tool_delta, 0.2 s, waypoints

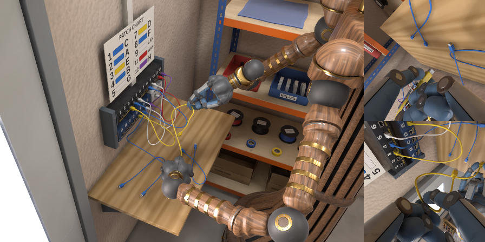R 87 854 1067, -82 56 -13, 28 18 -94, 0, tips 0 21 148, 9 1 179, 0 -24 105, -11 1 179. L 46 1102 964, 10 52 85, -14 85 -51, 0, tips 0 -21 149, 14 1 181, 0 24 104, -12 0 181. Base. Camera 1254, 3 66 75, 100 -5 0

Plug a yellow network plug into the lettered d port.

R500500500t500505492i497499498m500498507r501500500 L491495489498495514500t500495493i487500493m500501506r515500492
